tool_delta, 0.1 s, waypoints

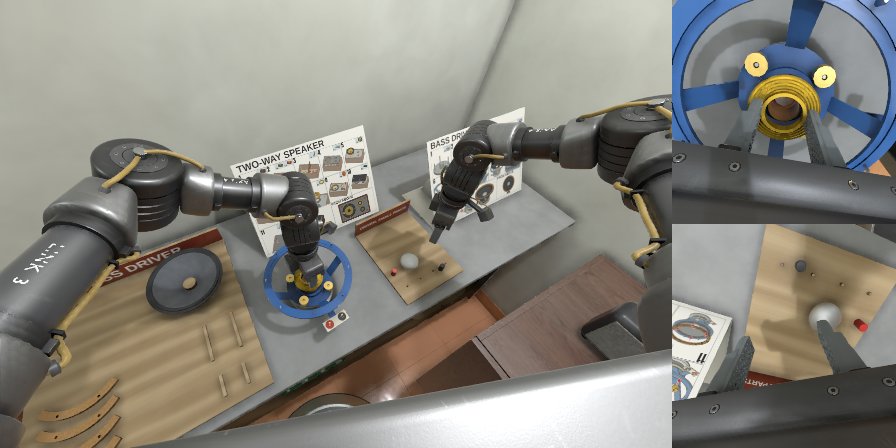R 291 633 472, 0 100 0, -50 0 -87, 70. L -73 664 345, 0 100 0, 50 0 -86, 46. Base. Camera 766, 0 79 61, 100 0 0

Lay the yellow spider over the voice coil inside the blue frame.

R500499500500500500500 L499500511500500500497 B500500500
